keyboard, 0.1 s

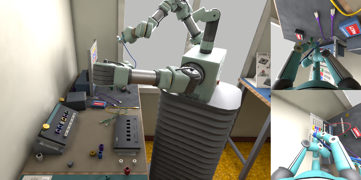R -76 282 1170, -59 39 71, 25 92 -29, 15, tips 0 27 100, 8 5 147, -9 5 147. L -85 571 1070, -23 77 59, -44 46 -77, 14, tips 0 -28 102, 9 -1 146, -8 -1 146. Base. Camera 697, 2 48 88, 100 -5 0

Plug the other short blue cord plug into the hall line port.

R> z3 L> z2 index -2 -1 0 middle 2 -3 0
